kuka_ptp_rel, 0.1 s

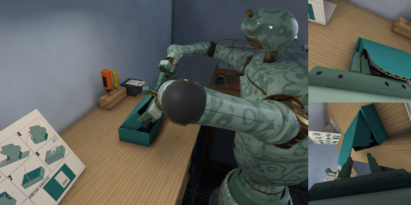R joints 108 53 -88 108 -78 58 55, 533 -95 185, 15 75 -65, -32 -58 -75, 42. L joints 131 34 -120 126 -150 81 83, 559 132 131, 70 0 -71, 4 -100 5, 2. Torso joints 219. Base. Camera 310 728 576, 26 -83 -49, -95 -30 -1

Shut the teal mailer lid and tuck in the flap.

R: PTP_REL {A1 -6.56, A2 -0.63, A3 4.35, A4 -4.48, A5 10.14, A6 2.94, A7 -7.28}
L: GRIP(0.0)
